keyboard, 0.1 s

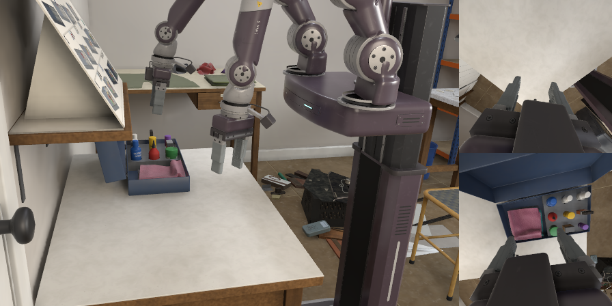R -214 345 1333, -15 99 -4, -23 0 97, 85. L 8 392 982, -10 100 -1, 68 7 73, 60. Base. Camera 574, 1 35 94, 100 -3 0

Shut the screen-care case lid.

R> a12 r9 w3 j1
